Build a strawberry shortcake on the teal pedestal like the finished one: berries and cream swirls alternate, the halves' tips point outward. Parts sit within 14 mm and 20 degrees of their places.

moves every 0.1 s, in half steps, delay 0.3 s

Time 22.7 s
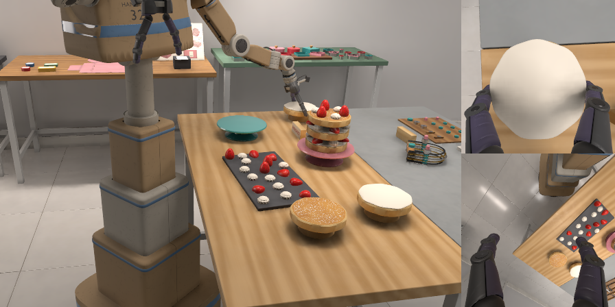C524 R454557533500600500560500580126t500426646i500574647e403481520 L582657744538592508519500402126t500579643i500421643e504579708

Lt500492504i500512505
Lt500492504
L496494499t500492504
L494492499t500492503i500512504
L494492499
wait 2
L498492500
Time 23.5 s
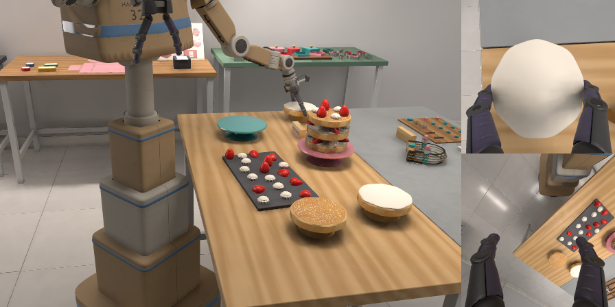C524 R455557533500600500560500580126t500426646i500574647e403481520 L581656744538592507519500402126t500577644i500423644e503580707

L498482500
L496472499t500495502i500509504
L494460499t500496502i500508504
L491452503500498500500t500488504i500516506
L478444515500494500500
L462442527500490500500t500487503
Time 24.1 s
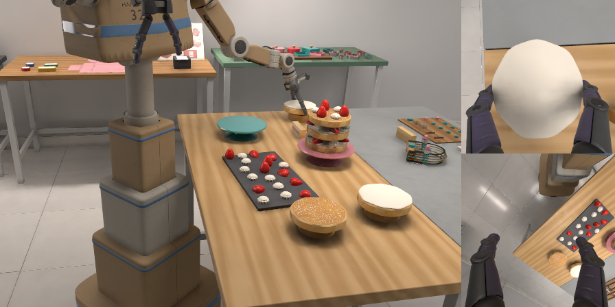C524 R455557533500600500560500580126t500426646i500574647e403481520 L582654744538592508519500402126t500575645i500424644e502581706

L446454538500488500500
L435470545500486500500t500490503
L427480552500482500500
L427490552500480500500
L429496552500480500500e471512508
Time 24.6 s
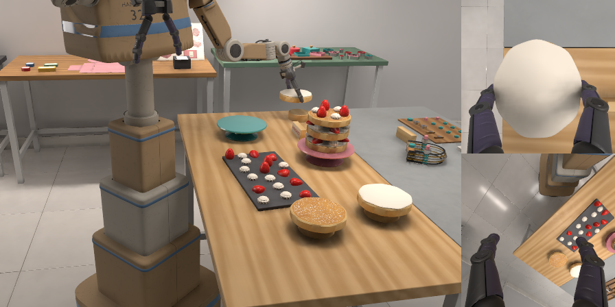C524 R454557533500600500560500580126t500426646i500574647e403481520 L574641749538592510526500403126t500573645i500426646e497584703

L429498552500480500500
L427502554500480500500
L427502552500480500500
L427502552502480502500
L430502550502480502500
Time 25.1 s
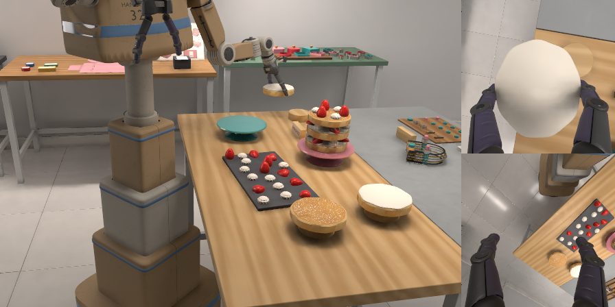C524 R454557533500600500560500580126t500426646i500574647e403482521 L553639764535592517544499410126t500572646i500428647e488588703

L427504552500482500500
L427504552500484500500
L434504549502486500500
L439504543502488500500
L450502535500492502500
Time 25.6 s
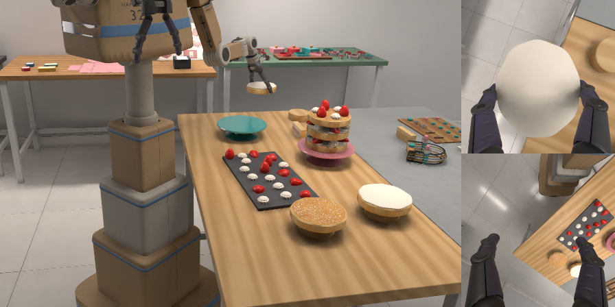C524 R454557533500600500560500580126t500426646i500574647e403482521 L534641779532592522559499419126t500571646i500429647e484589706

L462500525500496502500
L478498513
L491496505
hold
hold
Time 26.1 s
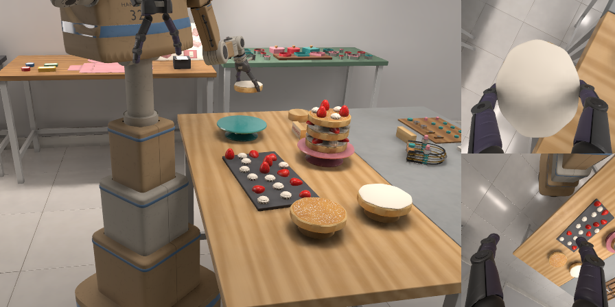C524 R454557533500600500560500580126t500426646i500574647e403482521 L521643788530592525565500424125t500571646i500429647e483589709

Lt500492502i500510503
B503496500
B507489500
B512481500
B517473501
B522465501
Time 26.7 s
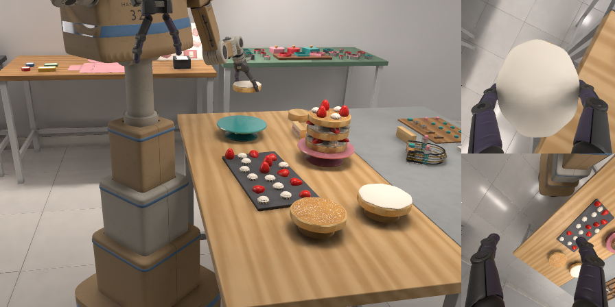C524 R454556533500600500559501580126t500426646i500574647e403482518 L521644788529592525565500424124t500570647i500429647e483589707

B526459501
B529455501
B533449501
B535445501
B536444501
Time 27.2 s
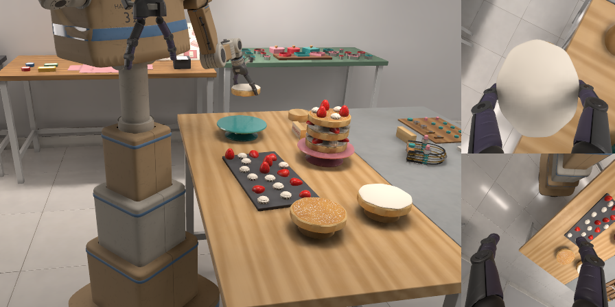C524 R453557510500600500559500580126t500426646i500574647e401482495 L518643766529592525565500424123t500569647i500429647e481589684

B537443501
B537442501
B536443501
B535445501
B532449501
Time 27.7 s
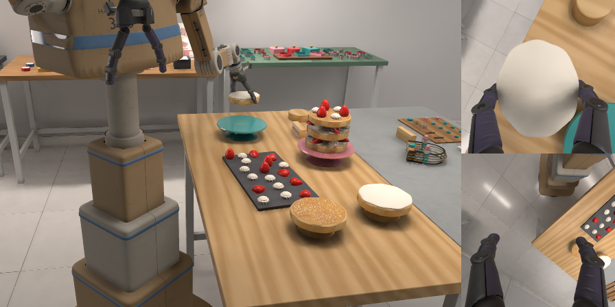C524 R451557475500600500559500581126t500426646i500574647e400482459 L516643731529592526566500425123t500569647i500429647e478589648

B529454500
B526460500
B522466501
B517473501
B513480500
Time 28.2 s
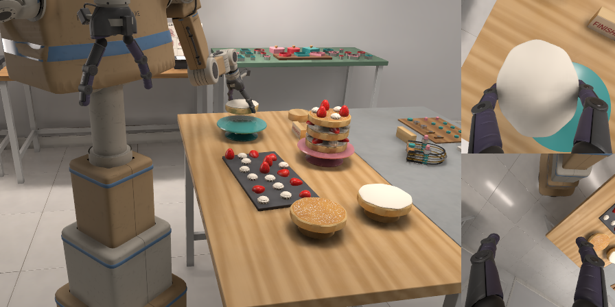C524 R449557442500600500559500581126t500426646i500574647e398482427 L513643698529592526566500425123t500569647i500429647e476588616

B508489500
hold
hold
hold
hold
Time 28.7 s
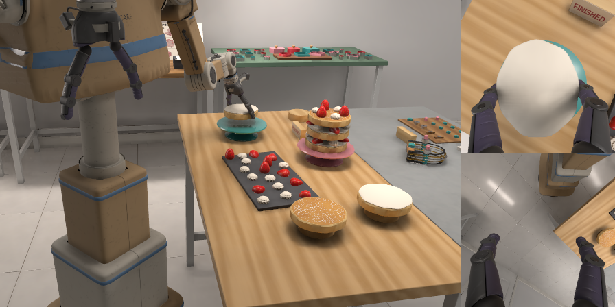C524 R449557428500600500559500581126t500426646i500574647e397482416 L512643685529592526566500425123t500569647i500429647e476588606

hold
hold
hold
hold
hold
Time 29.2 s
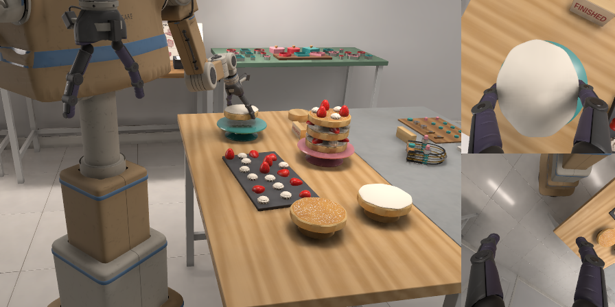C524 R449557429500600500559500581126t500426646i500574647e398482416 L512643685529592526566500425123t500569647i500429647e476589606

Lt500493502i500509503
hold
L498500498
L498506498
L498508500
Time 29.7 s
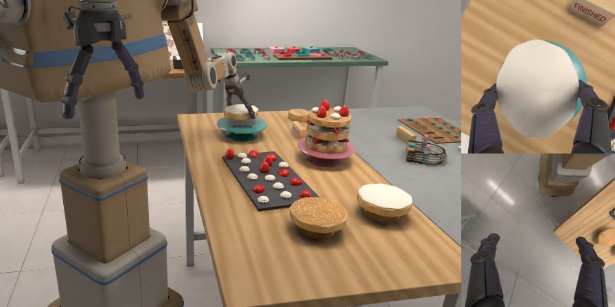C524 R449557429500600500559500581126t500426646i500574647e398482416 L512643686529592526566500425123t500569647i500429647e476589606

L498506502
L498504502
L496506499
L496506497
L498506498
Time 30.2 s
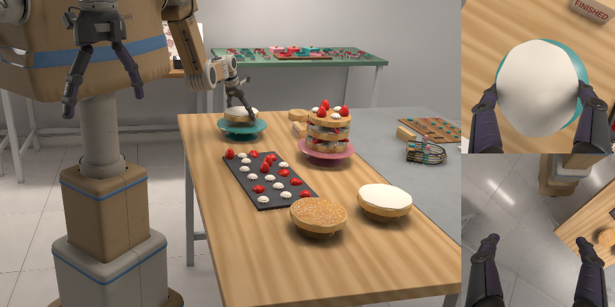C524 R449557429500600500559500581126t500426646i500574647e398482416 L513646686529592526566500425123t500569647i500429647e475588606

L498506500
L498506500
L498506500
L498506500
L496506499
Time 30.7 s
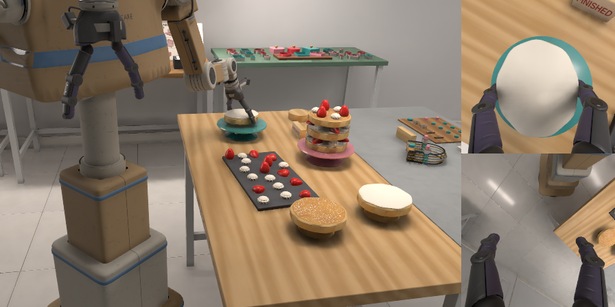C524 R449557429500600500559500581126t500426646i500574647e398482416 L513648685529592526566500425123t500569647i500429647e475589606

L496506499
L498506500
L496494499
L496494497
hold
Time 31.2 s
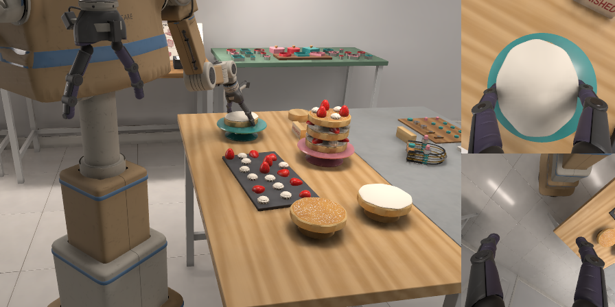C524 R449557429500600500559500581126t500426646i500574647e398482416 L513651685529592526566500425123t500569647i500429647e475589607

hold
hold
hold
Lt500495501i500507502
Lt500498501i500502501
Lt500501500i500499500
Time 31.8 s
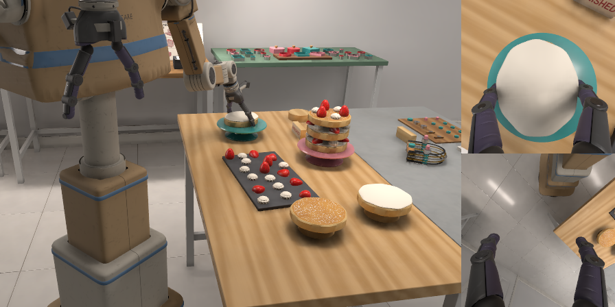C524 R449557429500600500559500581126t500426646i500574647e398482416 L513651685529592526566500425124t500569647i500428647e475589606

L498496502t500503500i500497499
Lt500505499i500495498
Lt500518490i500483489
Lt500525484i500477486
Lt500520486i500482488
Lt500510493
Lt500502498
hold
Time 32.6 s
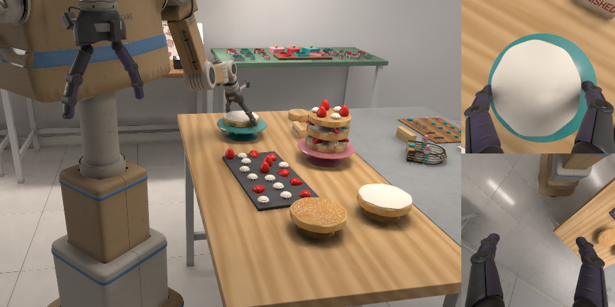C524 R449557429500600500559500581126t500426646i500574647e398482416 L513651686529592526566500425126t500591636i500410637e475588607

hold
hold
L498490500
L498480500
L496464497
L496452497
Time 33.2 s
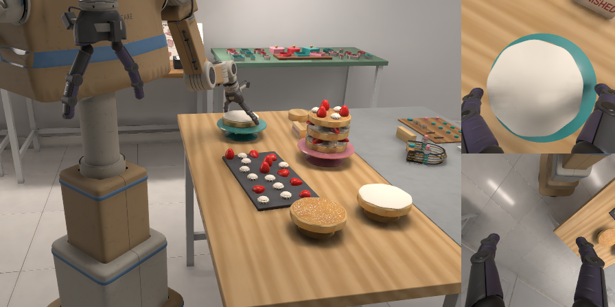C524 R449557429500600500559500581126t500426646i500574647e398482416 L513650686529592526566500425126t500596631i500405633e475588607

L496444499
L498446502
L498466500
hold
hold
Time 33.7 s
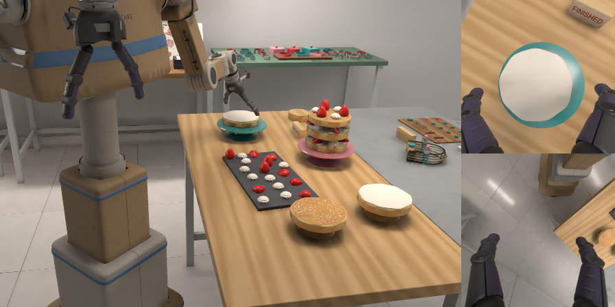C524 R449557429500600500559500581126t500426646i500574647e398482416 L512640685529592526566500425126t500596631i500405633e476588605

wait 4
L498498502
hold
hold
hold
L498512502t500501499i500499499
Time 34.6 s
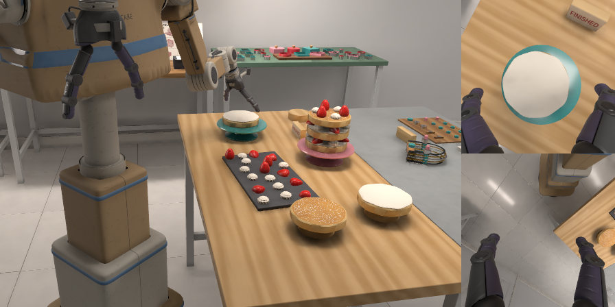C524 R449557429500600500559500581126t500426646i500574647e398482416 L513637685529592526566500425126t500596631i500405633e477588606

L497528504
L495540505
L495544505
L495542503
L496536501
L498526500
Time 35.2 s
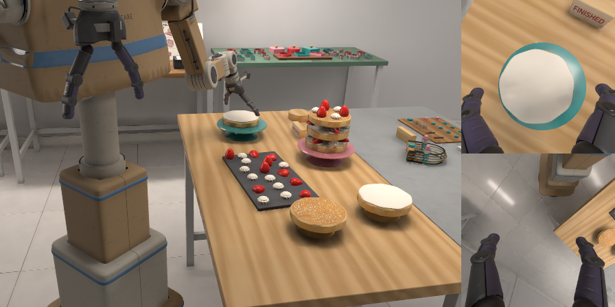C524 R449557429500600500559500581126t500426646i500574647e398482416 L513645686529592525566500425126t500596631i500405633e476588607

L498518500
L498508500
hold
hold
Lt500496504i500505504
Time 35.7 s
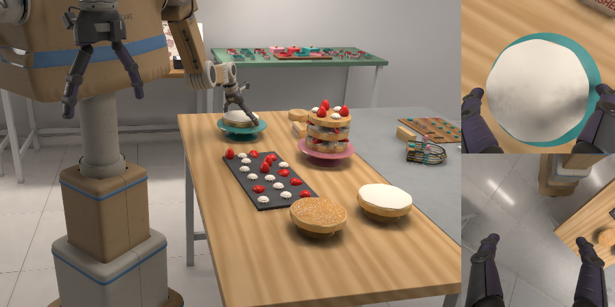C524 R449557429500600500559500581126t500426646i500574647e398482416 L512653687529592526566500425126t500596630i500405633e475588608

hold
Lt500495504
Lt500494504
Lt500494504i500508505
Li500508505
Lt500497503i500505503
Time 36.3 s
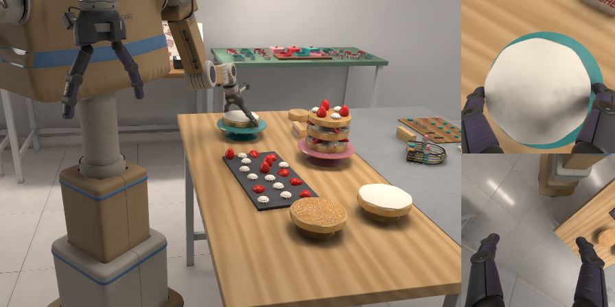C524 R449557429500600500559500581126t500426646i500574647e398482416 L513653687529592526566500425126t500593634i500409636e475588608

Lt500497502i500501500
Lt500499500i500504502
Lt500497501i500510505
Li500511505
Lt500497502
Li500506503
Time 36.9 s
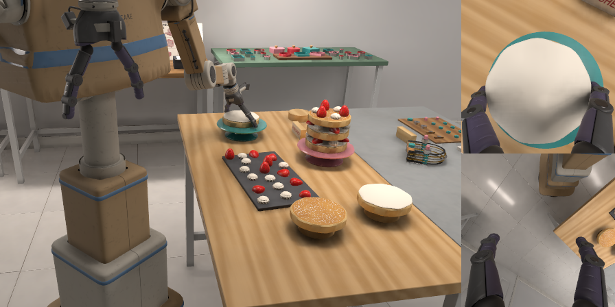C524 R449557429500600500559500581126t500426646i500574647e398482416 L512653687529592526566500425126t500586638i500415640e475588608

Lt500496502i500504502
Li500503502
Li500504502
L498496502
hold
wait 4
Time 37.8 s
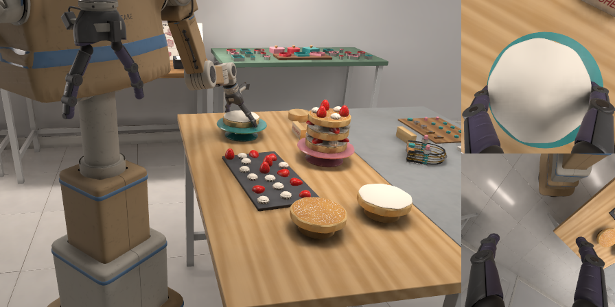C524 R449557429500600500559500581126t500426646i500574647e398482416 L513653687529592526566500425126t500584639i500419642e475588608

L496496499
hold
L498496498
hold
L498494500
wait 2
Li500502501
L496494499t500498502
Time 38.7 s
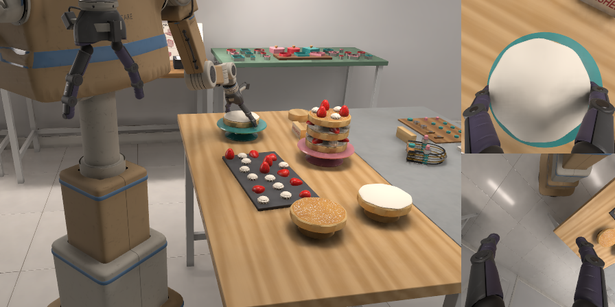C524 R449557429500600500559500581126t500426646i500574647e398482416 L513653687529592525566500425126t500584639i500420642e475588608

hold
L498494500t500497502
L498494500t500496502i500504502
L498494500
Li500505503
Lt500496502i500506503
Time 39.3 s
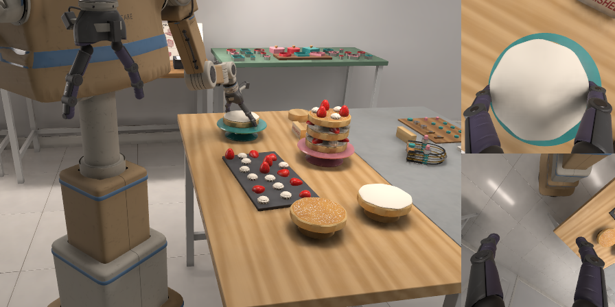C524 R449557429500600500559500581126t500426646i500574647e398482416 L512652687529592526566500425126t500582641i500421643e475588608

Lt500494503i500508504
Lt500493503i500510504
Lt500491504i500511505
hold
Li500511505
Lt500491504i500512505
Lt500491504i500513505
hold
hold
L498496500
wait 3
Lt500490505i500514505
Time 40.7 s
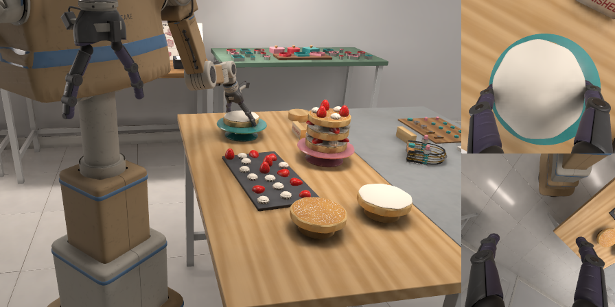C524 R449557429500600500559500581126t500426646i500574647e398482416 L512652687529592526566500425126t500577644i500425646e475588608

Lt500486506i500517504
hold
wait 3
L496488501
L496476499t500490504
L498464500i500513504
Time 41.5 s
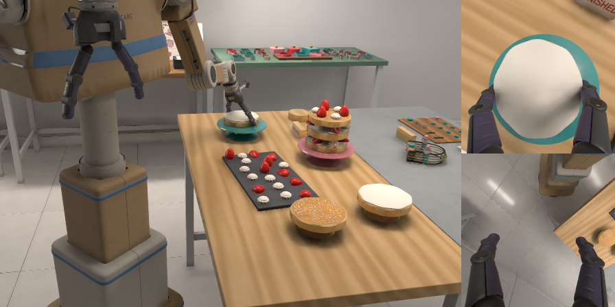C524 R449557429500600500559500581126t500426646i500574647e398482416 L513651687529592525566499425126t500575646i500428646e476588608

L498456498t500492503
L498458488t500493502
L499470480
L500496484
L501520494
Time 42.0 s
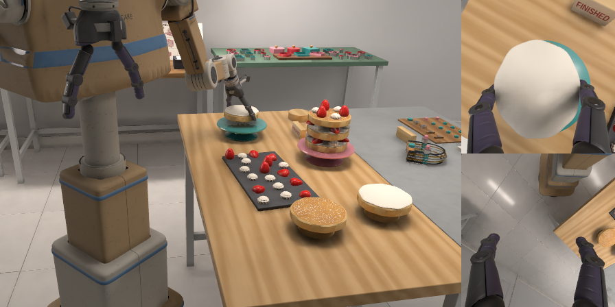C524 R449557429500600500559500581126t500426646i500574647e398482416 L513643686529592526566500425126t500573647i500429646e476588606

L498528500
L496522499
L496510499
hold
hold
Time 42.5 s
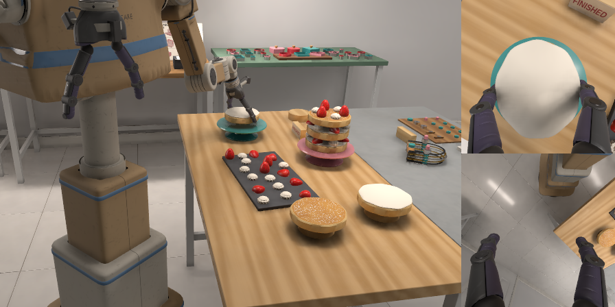C524 R449557429500600500559500581126t500426646i500574647e398482416 L513647684529592525566500425126t500572647i500430647e476589604

hold
hold
L498500500
L498506500
L498506500
L498506500
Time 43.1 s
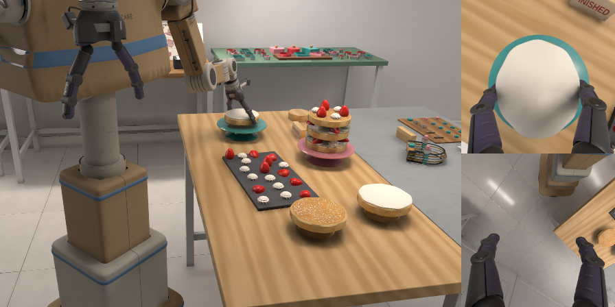C524 R449557429500600500559500581126t500426646i500574647e398482416 L513648684529592526566500425125t500572647i500431647e476589604

L498506500
L498508500
L498508500
L498494500
hold
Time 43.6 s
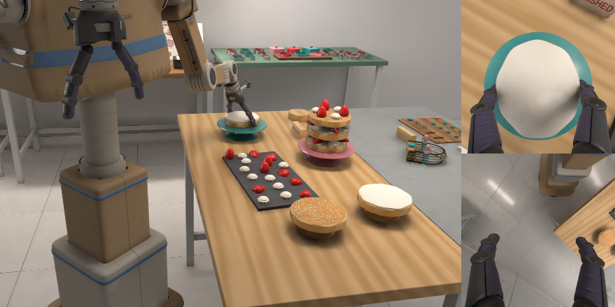C524 R449557429500600500559500581126t500426646i500574647e398482416 L513651684529592525566500425124t500572647i500431647e475589605

L498496500
hold
hold
L496496499
Lt500496501i500508502
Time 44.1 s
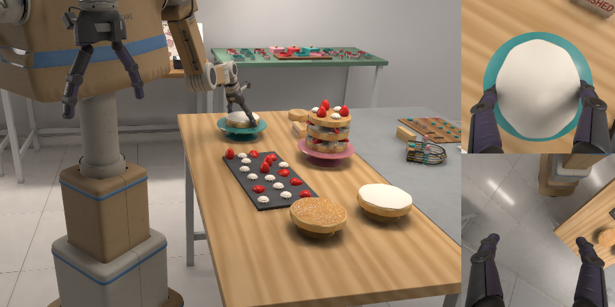C524 R449557429500600500559500581126t500426646i500574647e398482416 L513651684529592525566500425125t500573646i500431647e476589605

Lt500499501i500503501
Lt500501500i500499500
Lt500503499i500496500
L498498500t500504498i500495499
Lt500517489i500482490
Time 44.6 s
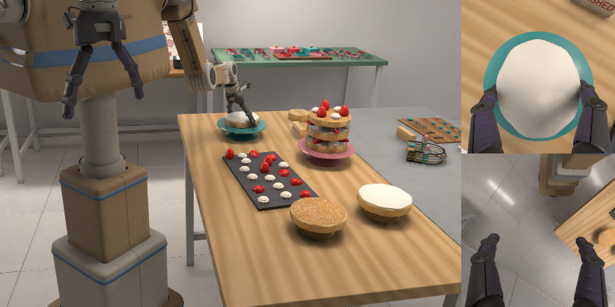C524 R449557429500600500559500581126t500426646i500574647e398482416 L513651684529592526566500425126t500574646i500431647e476589605

Lt500524483i500473482
Lt500518488
Lt500507494i500489492
Lt500499500i500499499
hold
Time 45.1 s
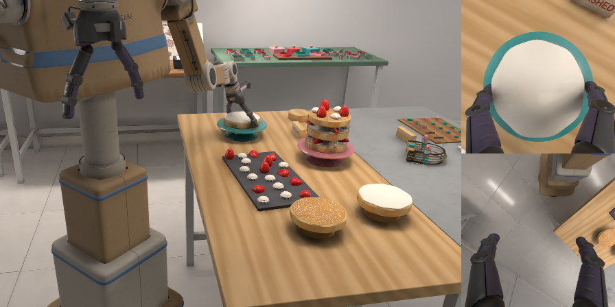C524 R449557429500600500559500581126t500426646i500574647e398482416 L513651684529592526566500425126t500593634i500410636e476589605

hold
L496494499
L496488499
L498480500
L498466500
L498452500
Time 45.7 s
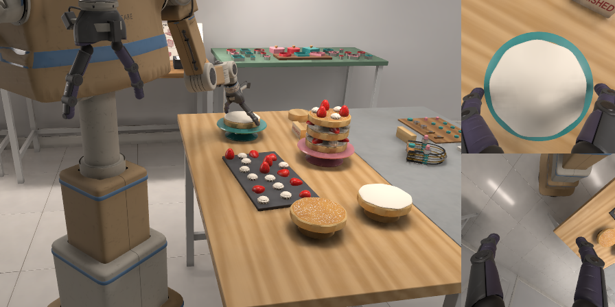C524 R449557429500600500559500581126t500426646i500574647e398482416 L513650684529592526566500425126t500595632i500406633e476589605

L496446497
L496446499
L498466500
L498486500
hold
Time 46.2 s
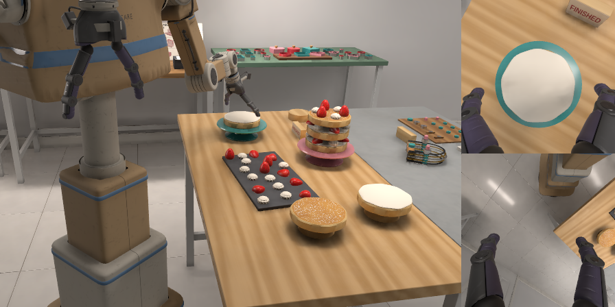C524 R449557429500600500559500581126t500426646i500574647e398482416 L513639684529592526566500425126t500595632i500406633e477589604

hold
L508498477502508500500t500494505i500506505
L522498451506518501500t500488509i500512509
L531498426510530503500t500488509i500512508
L536498408511544506500t500488508i500511507
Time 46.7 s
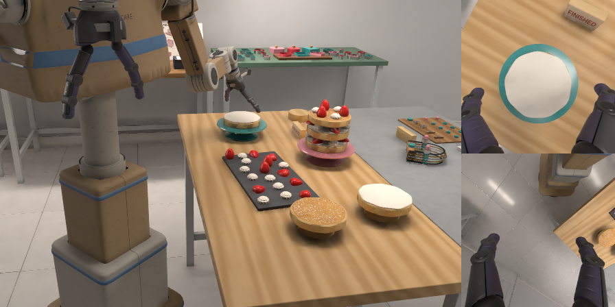C524 R449557429500600500559500581126t500426646i500574647e398482416 L514637682529592525564501423126t500594633i500406634e477589602

L537498404513552506500t500489507i500515507
L535500404515558506500t500490505i500513505
L532500408515562506500t500491502i500512503
L527500417513560506500t500493501i500512501
L524500423514560504500t500495500i500513500
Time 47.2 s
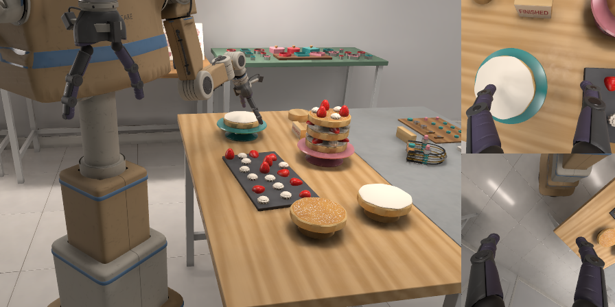C524 R449557429500600500559500581126t500426646i500574647e398482416 L524638658534591523527514405126t500576645i500426645e471592586

L522500424515560506500t500496500i500512500
L519500426515560506500t500491500i500512500
L515502427513560508500t500491500i500512500
L515500429513560508500t500491500i500512500
L513502429513562508500t500492500i500512500
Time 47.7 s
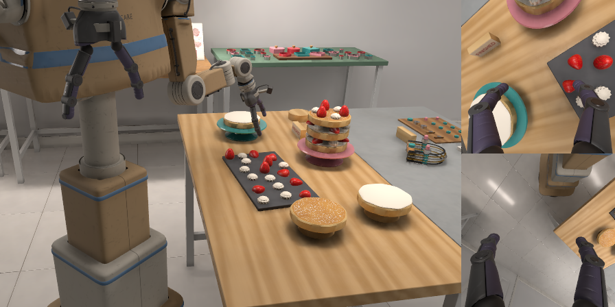C524 R449557429500600500559500581126t500426646i500574647e398482416 L532638636539591515470528409105t500565646i500444646e465592577

L511502431511560510500t500492500i500512500
L509502429511560510500t500492500i500512500
L507502428511560510500t500491500i500505500
L505502428510562512500t500491500i500505500
L503502428510562514500t500491500i500503500
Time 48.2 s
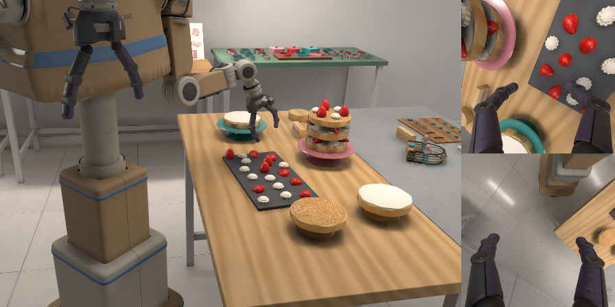C524 R449557429500600500559500581126t500426646i500574647e398482416 L535639618537593506428533439077t500553646i500460647e463592574

L501504427510560514500t500491500e514500502
L497504425510560514500i500501500e516498500
L494504422510560516500t500497499i500507499e517498494
L489506415510562516500t500496500i500501500e515498492
L483506414510562516500t500496499i500505499
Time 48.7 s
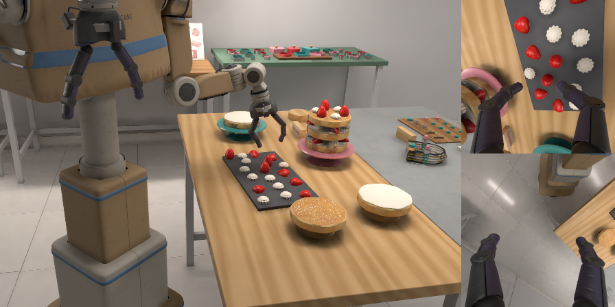C524 R449557429500600500559500581126t500426646i500574647e398482416 L536641595525597497403525499056t500538646i500466647e463592575

L473510409509562518500t500491499i500509498
L466514404507558517500t500498500i500498500
L464518405508552515500
L465524412506544513500
L475536440503528509500
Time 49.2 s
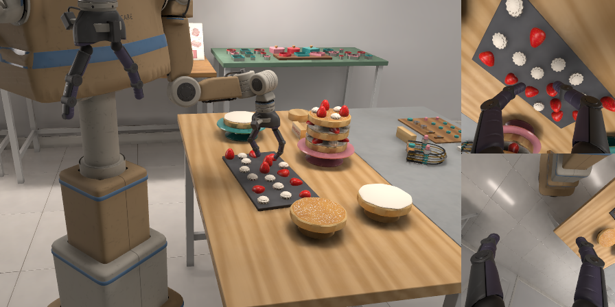C524 R449557429500600500559500581126t500426646i500574647e398482416 L531643573509600498414509550041t500531645i500473645e465592573

L486542472499512504500t500501500
L495528495498504502500
hold
hold
L498496500
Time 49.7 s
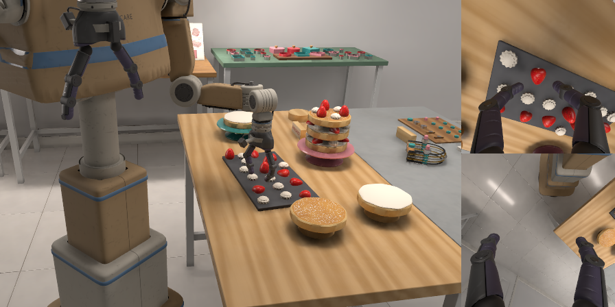C524 R449557429500600500559500581126t500426646i500574647e398482416 L525653557501600501431500573049t500533646i500467646e468592578

L498500500500502500500
L498514500500514500500
L498528502500524500500
L497532504500522500500
L497528504498514500500
